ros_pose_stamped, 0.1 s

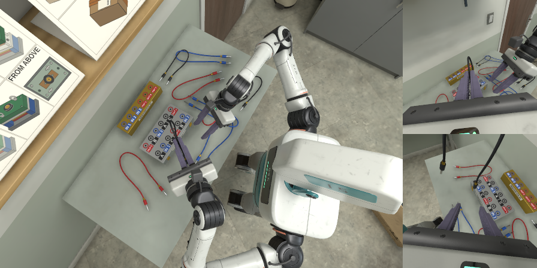R 425 -119 246, 37 42 -83, 64 -76 -10, 56. L 476 -21 400, 53 -68 -50, -79 -62 0, 5. Base. Camera 372 87 1085, 6 -22 -97, -97 -23 0
right_pose: {position: {x: 0.4254, y: -0.1191, z: 0.2459}, orientation: {x: -0.903, y: -0.316, z: -0.253, w: 0.143}}
right_gripper: {position: 0.0560}
left_pose: {position: {x: 0.4765, y: -0.0210, z: 0.4002}, orientation: {x: 0.778, y: -0.379, z: 0.450, w: 0.220}}
left_gripper: {position: 0.0051}
base: {forward: 0.0000, left: 0.0000, turn_left: 0.000}

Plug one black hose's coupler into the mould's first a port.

left_pose: {position: {x: 0.4764, y: -0.0210, z: 0.4003}, orientation: {x: 0.778, y: -0.379, z: 0.450, w: 0.220}}
left_gripper: {position: 0.0000}
